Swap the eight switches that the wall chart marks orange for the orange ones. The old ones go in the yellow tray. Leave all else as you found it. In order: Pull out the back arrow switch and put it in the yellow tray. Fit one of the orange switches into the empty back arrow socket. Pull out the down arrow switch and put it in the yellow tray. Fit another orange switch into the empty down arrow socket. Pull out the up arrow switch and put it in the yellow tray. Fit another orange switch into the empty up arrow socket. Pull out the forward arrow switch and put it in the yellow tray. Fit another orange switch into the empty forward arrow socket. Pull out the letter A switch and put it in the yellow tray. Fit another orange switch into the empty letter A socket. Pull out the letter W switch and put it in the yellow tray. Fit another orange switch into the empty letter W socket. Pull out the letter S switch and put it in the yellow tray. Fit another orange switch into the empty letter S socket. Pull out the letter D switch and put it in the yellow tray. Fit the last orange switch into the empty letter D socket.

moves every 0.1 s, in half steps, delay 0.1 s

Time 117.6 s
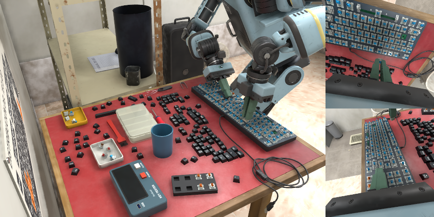C532 R562642495532566432412494453000e536617607 L565631442490599493546499411006e636539446

L395500517494502510500
L393502517494500510500
L393502517494500510500
L395502517494500510500
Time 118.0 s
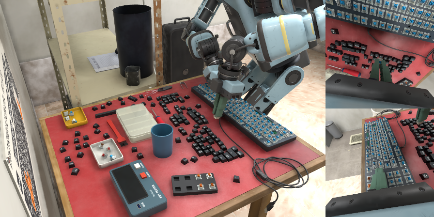C532 R562642495532566432412494453000e536617607 L539630447481598489546499411006e618546436

L395502517494500510500
L393502517496500510500
L395502517496500510500
L395500517495500512500
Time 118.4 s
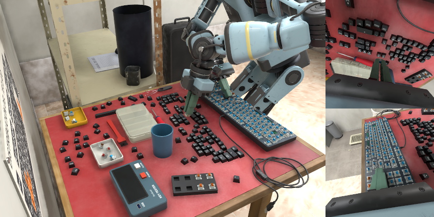C532 R562642495532566432412494453000e536617607 L516631451474595486546499411006e597554431

L395500517495502512500
L393502517494502510500e410520510
L393502517494500510500e407512516
L393500517494500510500e411516522
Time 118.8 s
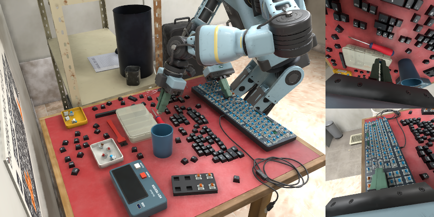C532 R562642495532566432412494453000e536617607 L493631455466593482546500411006e578560432

L395502517494500510500e413518528
L395502517494500510500
L393502517496500510500
L393502517496500510500
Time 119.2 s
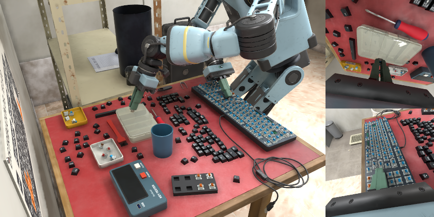C532 R562642495532566432412494453000e536617607 L469630459460589478546499411006e558563438

L395504517495502512500
L395506517495502512500e422514553
L393510517494500510500
L393510517494500510500
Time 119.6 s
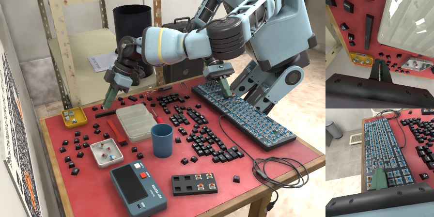C532 R562642495532566432412494453000e536617607 L446631464453585476546500411006e541567448

L397514516494500510500
L405514514496500510500
L426514509496500508500
L452512504496500506500
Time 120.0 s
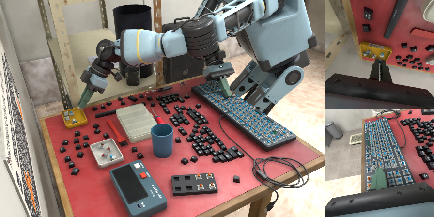C532 R562642495532566432412494453000e536617607 L424633468447581473546500411006e525571465

L476508501
hold
hold
L500502496
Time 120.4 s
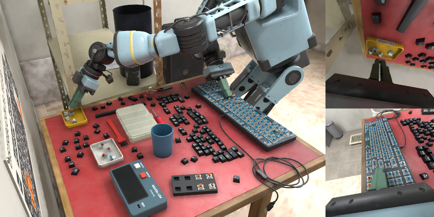C532 R562642495532566432412494453000e536617607 L417635469445579471546500411006e521573472

hold
hold
L502518492504502496500
L503534486504502494500
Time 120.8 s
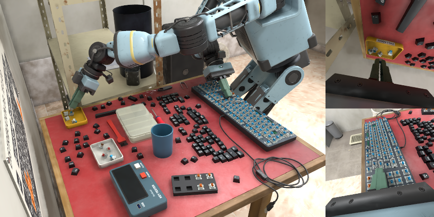C532 R562642495532566432412494453000e536617607 L417635469446579472546500411006e521573472

L503544488e497512512
L500540494502500498510
L500524498502500500504
L500510498
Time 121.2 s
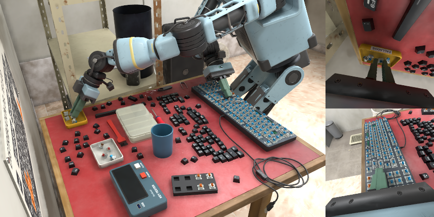C532 R562642495532566432412494453000e536617607 L418643467448581474545500411016e520576475

hold
hold
hold
hold
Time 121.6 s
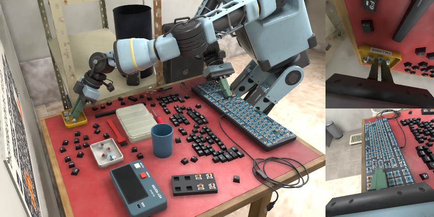C532 R562642495532566432412494453000e536617607 L418643467447581474545501411010e520576475

hold
L500490498
L502474496500500498500
L511462487500502496500
L527458481502504494500
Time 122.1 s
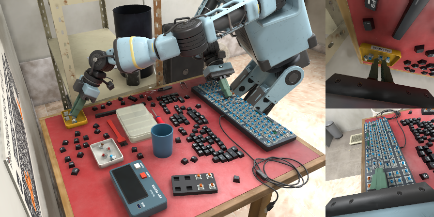C532 R562642495532566432412494453000e536617607 L418640467448581474545500411010e521575474

L548454464502504490500
L566452451501506488500
L576456445503506486500e561462423
L578460445503506486500
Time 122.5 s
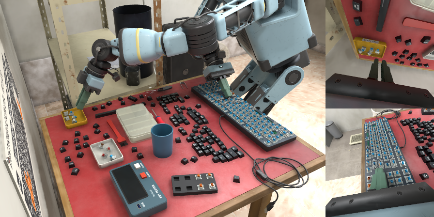C532 R562642495532566432412494453000e536617607 L428630460452584476542498409010e529569460

L580466442503506486500
L581472440503508486500
L583476440503508484500
L585480440503506484500
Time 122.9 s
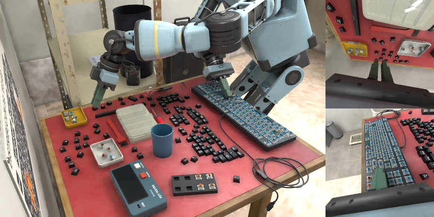C532 R562642495532566432412494453000e536617607 L446621448459589480537496407010e543562446

L585480438503506486500
L585482438503508486500
L583484438503508486500
L583486438503508486500
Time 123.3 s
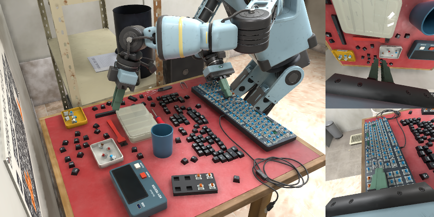C532 R562642495532566432412494453000e536617607 L465616436468593484531494405010e559559437

L585486438503508486500
L585486438505508486500
L583488438505508486500
L583492438503508486500
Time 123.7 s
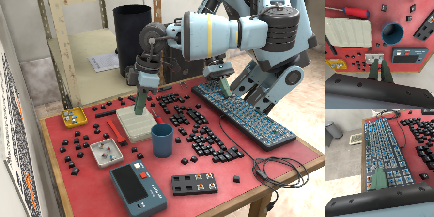C532 R562642495532566432412494453000e536617607 L481612424475596488525494403010e573556433

L585500438503506486500
L585508438505506486500
L581526440505508488500
L576544445505508488500
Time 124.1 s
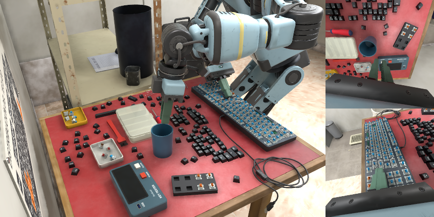C532 R562642495532566432412494453000e536617607 L503611410486599493519496402010e585555431

L568562449505508486500
L562574455505508488500
L558578457505508488500
L552572460503508488500
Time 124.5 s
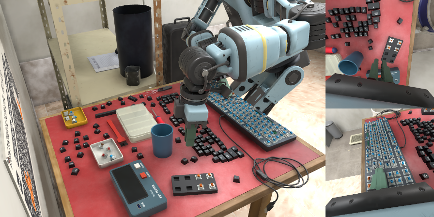C532 R562642495532566432412494453000e536617607 L518623399495600498512498401010e590555431

L541554470
L529534479
L515516487
hold
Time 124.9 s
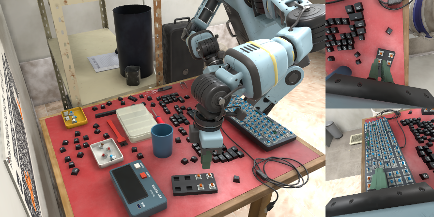C532 R562642495532566432412494453000e536617607 L528634393500600499508499400010e591556431

hold
hold
hold
L502514500502500498500
L508528502
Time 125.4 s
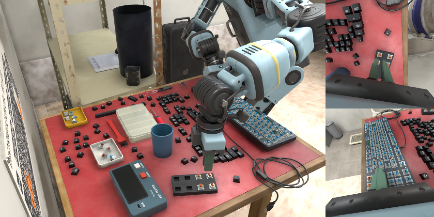C532 R562642495532566432412494453000e536617607 L528635392500600499508499400010e591556431

L508534502502500500500
L508534500
L502526500
L500518500
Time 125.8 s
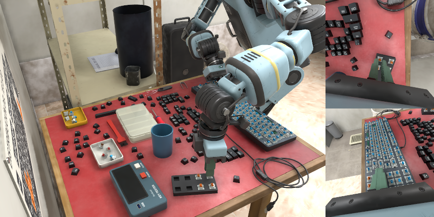C532 R562642495532566432412494453000e536617607 L530641393500600500508500400010e590557431

L498510498
L498506498
hold
L500506498502500500490
